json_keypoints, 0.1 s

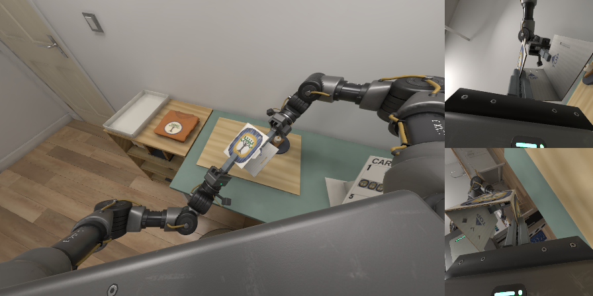R 440 -252 211, -42 75 -51, 13 -51 -85, 1. L 392 -120 235, 47 -72 51, 23 -46 -86, 2. Base. Camera 121 -16 688, 57 -12 -81, -21 -98 0
{"right": {"points": [490.5, -342.3, 271.7, 438.3, -247.1, 219.5, 441.0, -257.8, 201.6]}, "left": {"points": [335.2, -33.2, 174.0, 394.1, -124.6, 225.8, 389.2, -114.7, 244.4]}, "base": [0.0, 0.0, 0.000]}

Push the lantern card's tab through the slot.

{"right": {"points": [494.3, -338.1, 277.8, 442.7, -242.5, 225.8, 443.0, -253.8, 208.8]}, "left": {"points": [340.5, -37.0, 165.4, 400.1, -126.6, 219.4, 392.6, -119.2, 236.3]}}
